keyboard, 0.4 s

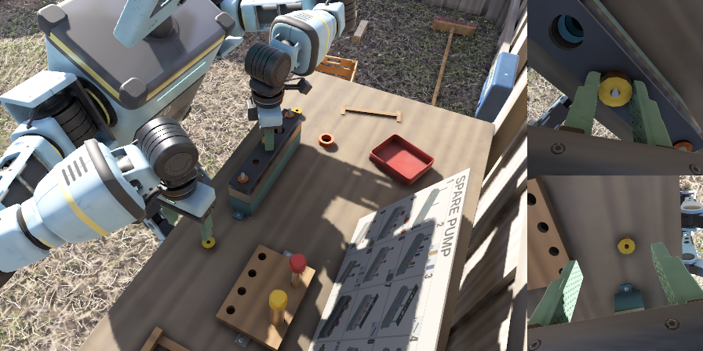R -144 621 395, -1 100 0, -88 -1 47, 66. L 4 659 656, 0 100 0, 12 0 -99, 28. Base. Camera 784, -1 77 64, 100 1 0

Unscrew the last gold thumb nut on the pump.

L> r1 q48 x28
